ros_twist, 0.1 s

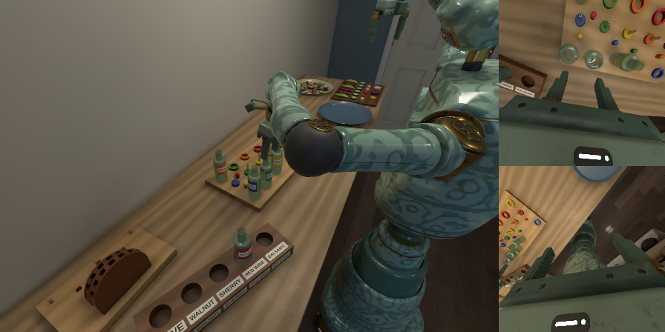R 310 -302 461, 0 0 -100, -56 -83 0, 110. L 460 252 210, 16 0 -99, -3 -100 0, 50. Base. Camera 131 814 653, 47 -64 -61, -82 -58 -2

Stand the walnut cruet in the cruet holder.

right_twist: {linear: {x: 0.000, y: 0.000, z: 0.000}, angular: {x: 0.00, y: 0.00, z: 0.00}}
right_gripper: {position: 0.110}
left_twist: {linear: {x: 0.064, y: -0.228, z: -0.010}, angular: {x: 0.01, y: -0.16, z: -0.11}}
left_gripper: {position: 0.050}
cmd_vel: {linear: {x: 0.000, y: 0.000}, angular: {z: 0.00}}
